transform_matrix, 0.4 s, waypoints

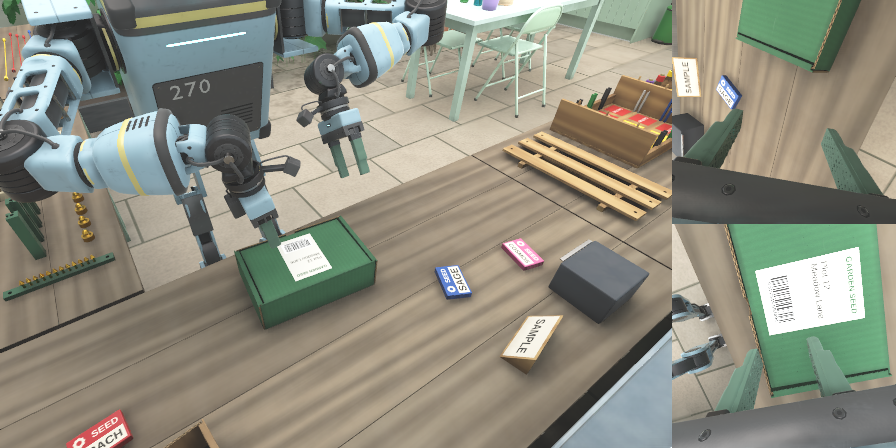R 498 -53 123, 3 19 -98, 100 -9 1, 46. L 453 174 160, 57 0 -82, -82 0 -57, 80. Base. Camera 1039 -241 634, -64 40 -66, 54 84 0
right matrix: 0.086 0.996 0.029 0.498 0.977 -0.090 0.194 -0.053 0.196 0.012 -0.981 0.123; gripper: 0.046
left matrix: 0.002 -0.824 0.567 0.453 -1.000 -0.005 -0.004 0.174 0.006 -0.567 -0.824 0.160; gripper: 0.080
base: 0.000 0.000 0.000

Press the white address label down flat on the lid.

right matrix: 0.081 0.997 0.018 0.470 0.981 -0.083 0.176 -0.159 0.176 0.003 -0.984 0.159; gripper: 0.082
left matrix: 0.002 -0.824 0.567 0.453 -1.000 -0.004 -0.003 0.174 0.005 -0.567 -0.824 0.160
